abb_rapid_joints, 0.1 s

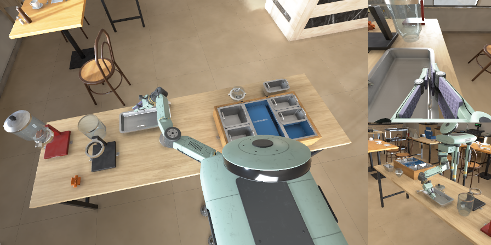R joints -58 94 101 60 139 86 -96, 810 521 71, 2 85 -53, 100 -2 0, 5. Torso joints 562. Base. Camera -6 236 1194, 49 -3 -87, -18 -98 -7
MoveAbsJ [-57.7,94.5,101.1,59.9,138.7,86.2,-96.5], vmax, fine, tool0;
g_MoveTo 5.0;
Set_torso [561.9];
Set_base [0.0,0.0,0.0];

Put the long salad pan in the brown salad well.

MoveAbsJ [-57.4,94.6,101.0,59.4,138.5,86.1,-95.9], vmax, fine, tool0;
g_MoveTo 0.0;
